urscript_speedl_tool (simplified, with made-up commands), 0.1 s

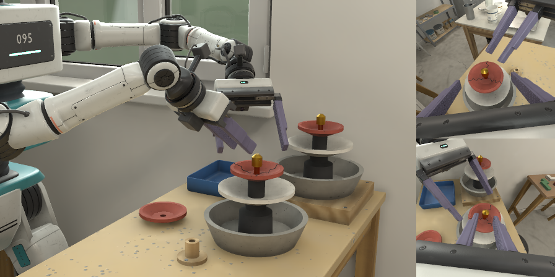R 66 300 1096, 57 65 50, 66 0 -75, 37. L 95 322 1169, 11 66 -75, -99 0 -14, 128. Base. Camera 1300, 0 26 97, 100 0 0

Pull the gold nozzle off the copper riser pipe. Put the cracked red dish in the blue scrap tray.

right: speedl(in_tool([0.003, 0.003, 0.159, 0.00, 0.00, 0.00]), a=5)
right: rq_move(181)
left: speedl(in_tool([-0.002, -0.008, 0.166, -0.12, -0.01, -0.01]), a=5)
left: rq_move(0)
set_base([0.000, 0.000, 0.00])
